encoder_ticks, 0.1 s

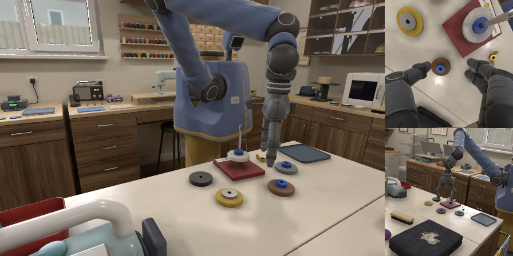R joints -18 135 11 108 -63 36 8, 643 -557 984, -2 0 -100, -50 87 1, 80, tips 0 -52 177, 15 51 178, -15 50 178. Torso joints 495. Base. Camera 921 -1145 1242, -69 66 -29, 69 72 1
1844,3580,2168,3280,1326,2454,2143,80,0,-52,177,15,51,178,-15,50,178,495,0,0,2048

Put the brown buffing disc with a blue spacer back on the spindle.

1784,3584,2184,3243,1357,2435,2148,80,0,-52,177,15,51,179,-15,50,178,495,0,0,2048
